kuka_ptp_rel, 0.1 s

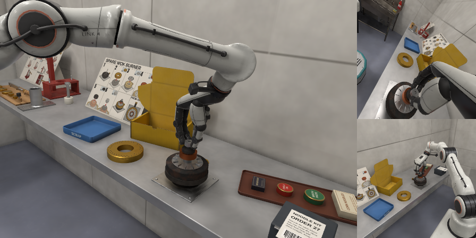R joints 44 57 46 -1 111 -151, 621 -382 945, 2 -2 -100, 40 92 -1, 20, tips 21 46 176, 34 88 178, 9 87 178, -14 61 80, -31 59 72. Torso joints 509. Camera -5 -717 1285, 80 49 -36, 54 -84 7

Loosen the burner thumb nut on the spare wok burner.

PTP_REL {A1 -0.04, A2 0.64, A3 -1.26, A4 -0.76, A5 1.28, A6 -0.57}
GRIP(4.9)
